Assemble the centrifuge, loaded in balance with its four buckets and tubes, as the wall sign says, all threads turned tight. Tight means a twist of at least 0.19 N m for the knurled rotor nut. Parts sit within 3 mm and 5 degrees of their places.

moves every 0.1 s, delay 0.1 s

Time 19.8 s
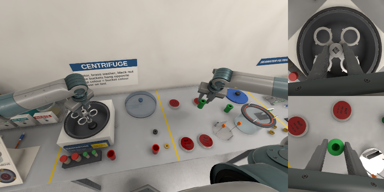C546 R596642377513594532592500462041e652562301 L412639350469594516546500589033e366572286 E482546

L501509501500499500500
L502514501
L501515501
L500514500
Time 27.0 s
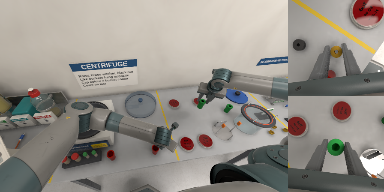C546 R596643377514593533592500462041e650562301 L531674322522593528579500439029e434592313 E482546

L436455516500485500500
L429460517500484500500
L427464518500484500500
L425468518500484501500e437477489
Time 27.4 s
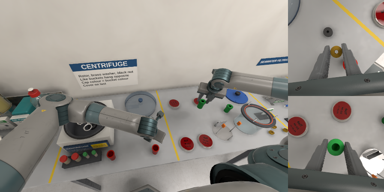C546 R596643377514593533592500462041e651562301 L510660328517593532589499454029e415582313 E482546

L424471518500484501500
L423473519500484501500
L422475518500484500500
L421476519500484500500
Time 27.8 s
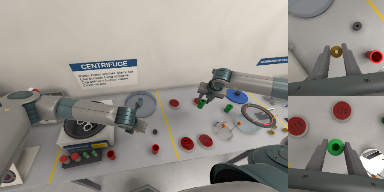C546 R596642377514593533592500462041e651562301 L486651334511593534595500470029e395575307 E482546

L421478518500483500500
L421479519500483501500
L421481518500484501500
L421482519500484501500
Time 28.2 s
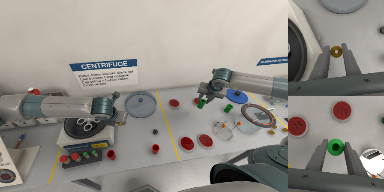C546 R596642377514593533592500462041e651562301 L461645340505593535599500488029e376568297 E482546

L420484519500484500500
L419486519500484500500
L419488519500484500500
L420492518500484500500
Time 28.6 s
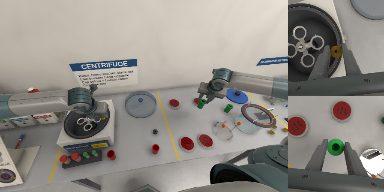C546 R596642377514593533592500462041e651562301 L435640347499594535600499506029e362562284 E482546

L425497517501485501500
L442507512501488501500
L462514508501492501500
L480514503
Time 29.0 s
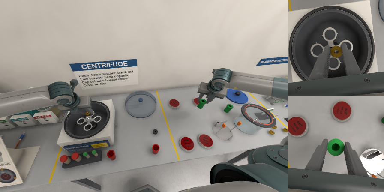C546 R597642377514593533592500462041e652562301 L416642352493594535598500520029e356562275 E482546

L491508501500498500500
L497503499500499500500
hold
hold
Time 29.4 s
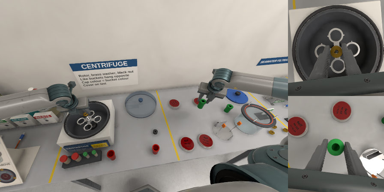C546 R596642377514593533592500462041e652562301 L413644352492594535598500522029e355563274 E482546

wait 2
L499504499
L499509499
L499512499
L499512499
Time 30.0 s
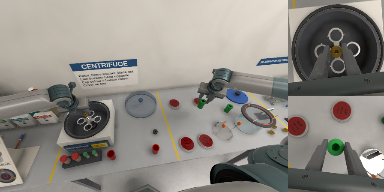C546 R596642377514593533592500462041e652562301 L413646352492594534598500522029e355564274 E482546

L499513499
L499515498
L499516498
L499513498
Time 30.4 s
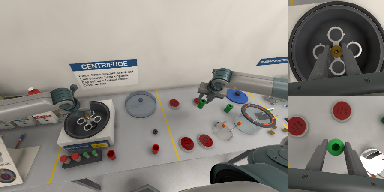C546 R596642377514593533592500462041e652562301 L413650352492594534598500522029e356567274 E482546

L500508499
hold
hold
hold
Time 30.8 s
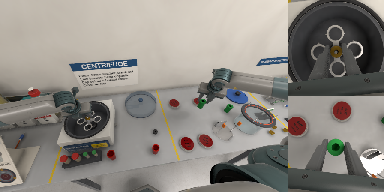C546 R596642377514593533592500462041e652562301 L413653352492594535598500522029e356569275 E482546

hold
hold
L499500498500500500510
hold
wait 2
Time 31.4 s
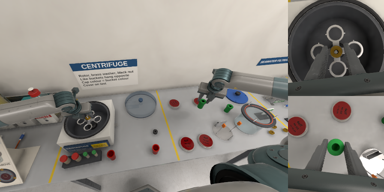C546 R596642377514593533592500462041e652562301 L413654352492594534598500522039e356569275 E482546

L499497499
L499485499
L502472499500499499508
L517463497499497498500
L536462495497495497518
